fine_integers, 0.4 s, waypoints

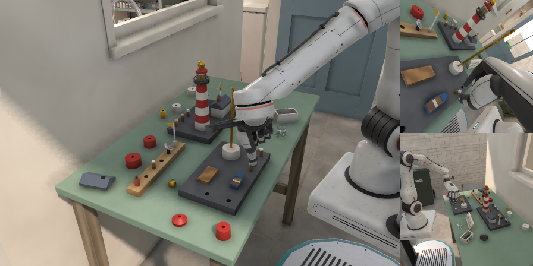R 365 212 85, -13 -18 -98, 67 -74 5, 13, tips 21 42 177, 22 91 178, 9 61 104, -14 57 92, -30 56 85. Base. Camera -68 939 666, 57 -64 -51, -76 -65 -2
36545,21190,8512,28029,10786,-2788,1303,2139,4185,17677,2173,9121,17797,874,6115,10434,-1385,5716,9191,-3012,5563,8457,0,0,0

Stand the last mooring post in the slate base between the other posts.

38085,26990,11041,28265,10578,-2297,2293,2122,3464,17674,2102,9756,17794,879,6139,10565,-1391,5723,9300,-2973,5593,8398,-4,-6,0
